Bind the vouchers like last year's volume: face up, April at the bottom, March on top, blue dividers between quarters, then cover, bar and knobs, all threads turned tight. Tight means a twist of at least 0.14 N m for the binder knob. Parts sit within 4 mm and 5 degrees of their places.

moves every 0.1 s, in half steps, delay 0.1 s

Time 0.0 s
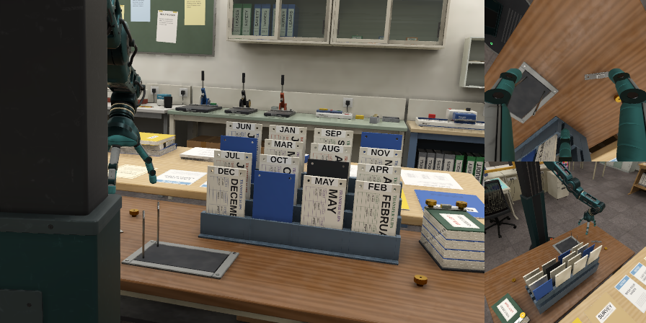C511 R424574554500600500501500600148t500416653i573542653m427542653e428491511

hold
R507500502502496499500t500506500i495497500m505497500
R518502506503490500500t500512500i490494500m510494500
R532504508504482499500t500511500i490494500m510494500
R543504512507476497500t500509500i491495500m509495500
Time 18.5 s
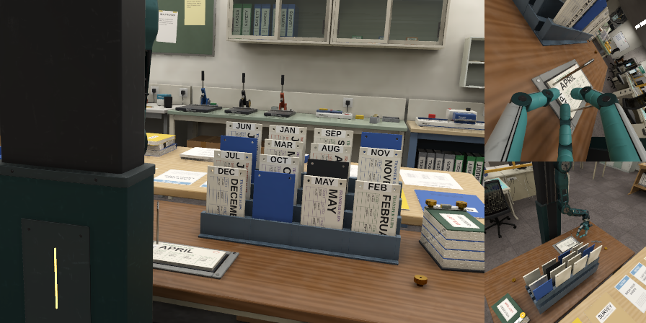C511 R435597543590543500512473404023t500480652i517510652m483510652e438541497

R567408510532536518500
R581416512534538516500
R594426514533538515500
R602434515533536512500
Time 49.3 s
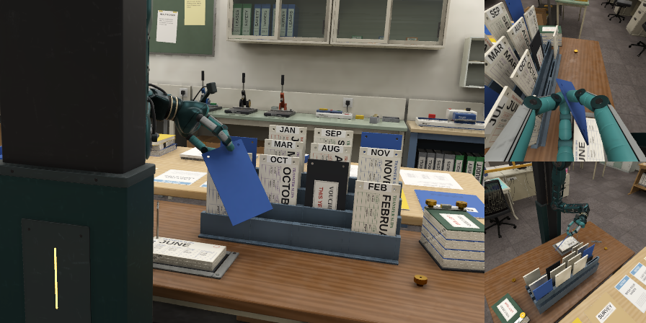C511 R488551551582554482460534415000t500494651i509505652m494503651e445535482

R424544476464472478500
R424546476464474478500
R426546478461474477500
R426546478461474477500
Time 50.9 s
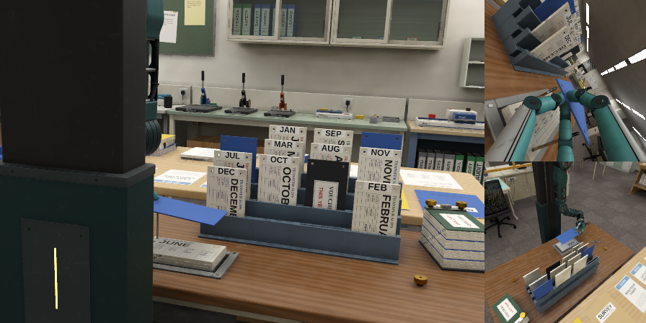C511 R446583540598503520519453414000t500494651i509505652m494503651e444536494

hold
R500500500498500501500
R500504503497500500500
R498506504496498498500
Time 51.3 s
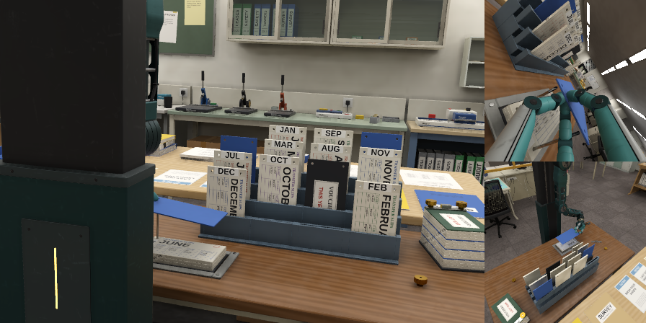C511 R446584540598504520520453414000t500494651i509505652m494503651e445536494

R498508501
R500510500500500503500
R500510500502500506500
R500508500502500506500
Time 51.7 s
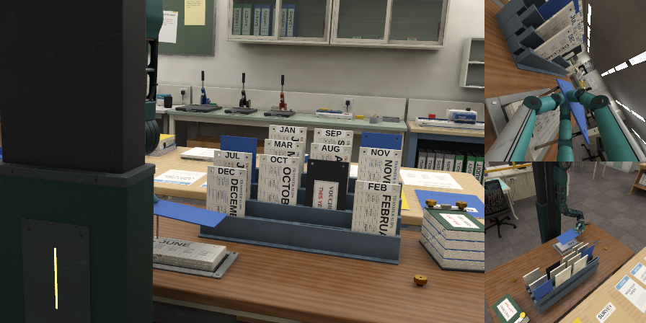C511 R446585541598505521520452415000t500494651i509505652m494503651e444536494

R500504500501500504500
hold
hold
R500514500500500500500
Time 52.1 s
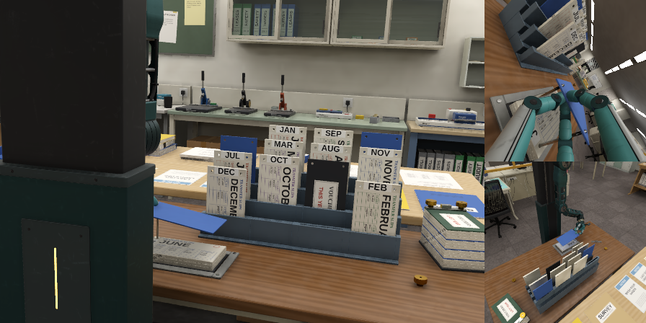C511 R446587541598508521522453414000t500494651i509505652m494503651e444536494

R500532500501500502500
R500542500
R500548500501500504500
R498550501
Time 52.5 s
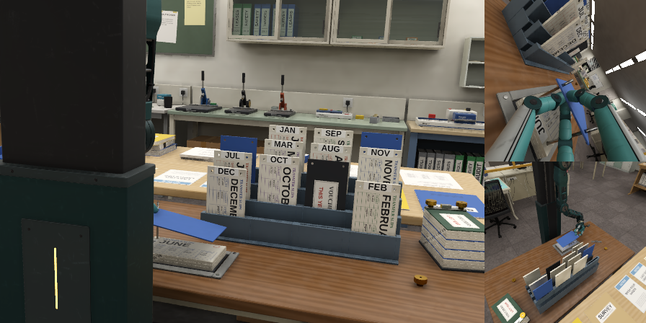C511 R446592541598508521522454414000t500494651i509505652m494503651e440536495

R500548500501500504500
R500534500501500507500
R500520500502500509500
R502510499501500507500
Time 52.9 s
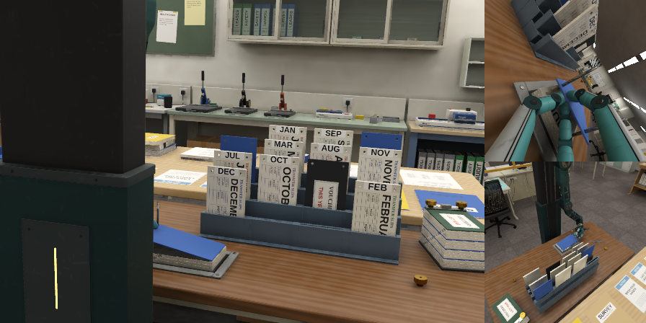C511 R446602541597511521524455414000t500494651i509505652m494503651e432536499

hold
hold
R488502504501500502500t500516490i478487485m520488485
R473498508503500503500t500506497i492495496m507496496
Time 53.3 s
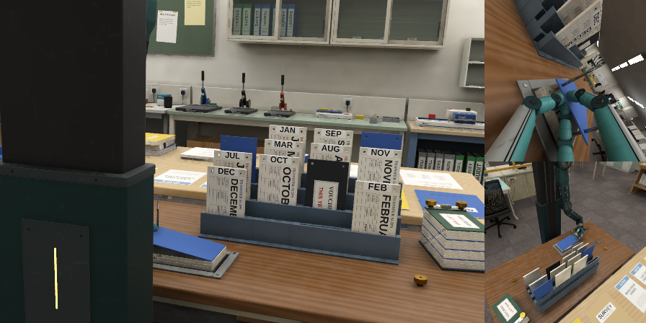C511 R446603541597514521525456414000t500494652i509505652m495503651e433536498

R456486515503502507500t500499500i500500499m499500500
R444470522509504511500t500498500i500500499
R451450532515510516500t500498500i502501500m499500499
R476436540523518520500t500492500i507504501m494504500
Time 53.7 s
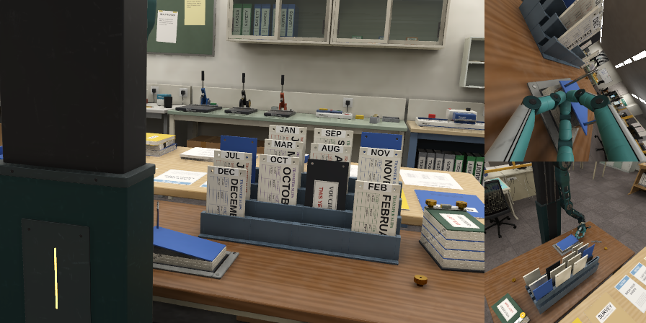C511 R438600543596518520526460412001t500492652i509505652m493504652e430535499

R507426543530526522500t500489500i509505500m491505500
R528424544533532522500i506503500
R544426542535532521500
R551428541536532520500m497502501
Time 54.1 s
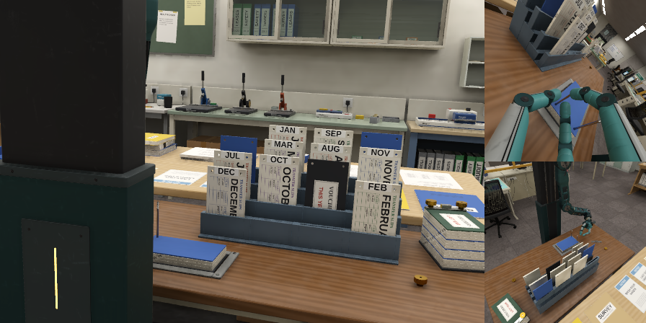C511 R438586552595531507513482403019t500482652i516509652m486508652e436536499

R557430539536534520500
R561432538536534520500
R566434537536532520500
R568436537536534520500
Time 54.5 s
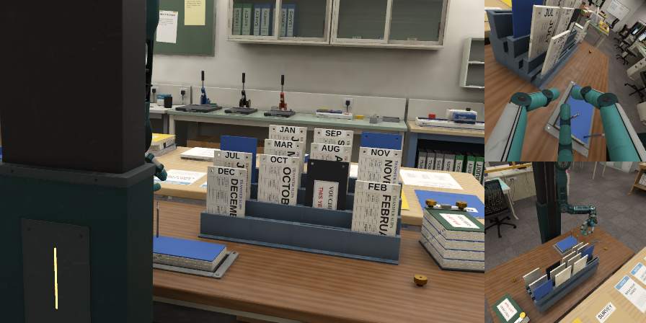C511 R449571560588546494489508401022t500480652i517510652m483510653e440536498

R570438536535534518500
R571438538537534517500
R570440536538534518500
R572444535536534520500
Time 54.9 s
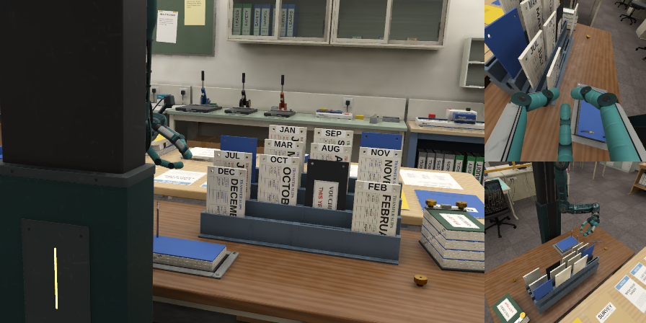C511 R463558568578562487462529412022t500480652i517510652m483510653e440536501

R574448535536534520500
R576452537535534518500
R574458535535534518500
R573468534536534520500
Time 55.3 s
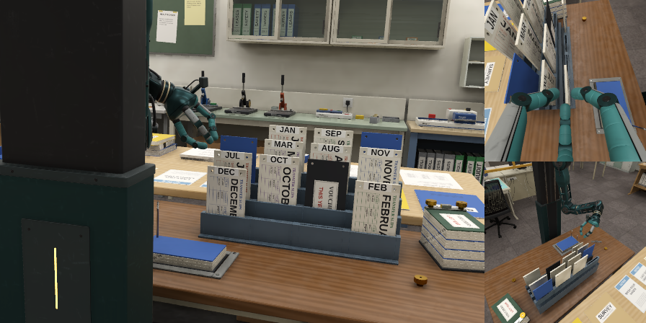C511 R479548575563576487436542435022t500480652i517510652m483510653e440535510

R569484532533532519500
R564504528529528517500
R548532521523522512500
R530554515515514506500
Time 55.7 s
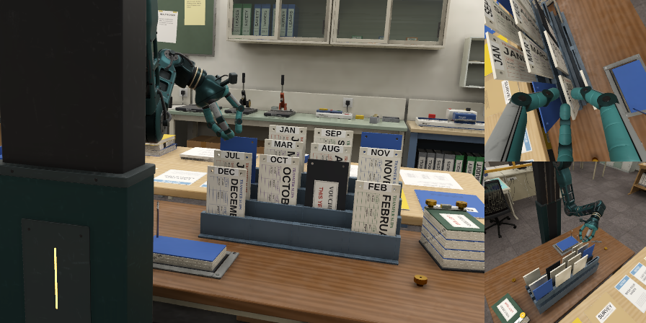C511 R493545582549587493418543464022t500480652i517510652m483510653e445532521

R512558506507506502500
R503548500
R499536498
R499526498
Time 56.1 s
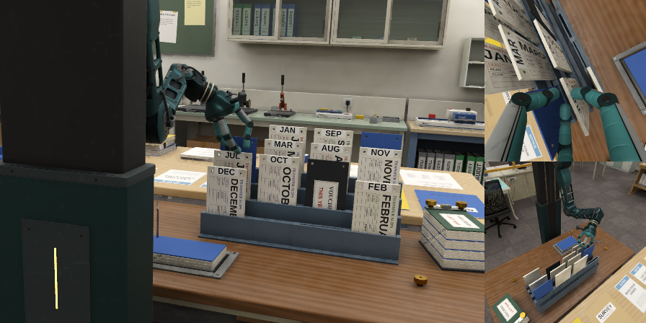C511 R497556584546589496414543472022t500480652i517510652m483510653e447533519

R500514500
hold
R498500501
hold
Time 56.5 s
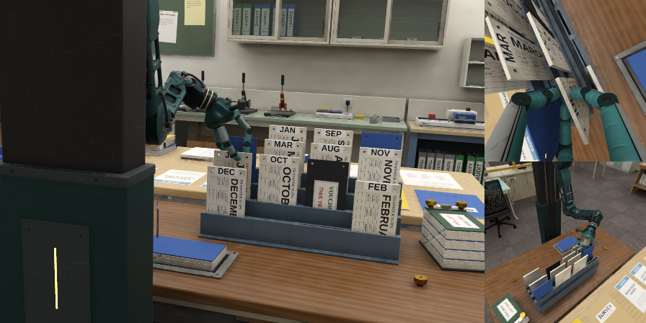C511 R497559584546589496414543472022t500480652i517510652m483510653e446533518

R500500500
hold
Rt500504500i496498500m505497500
hold
Rt500504500
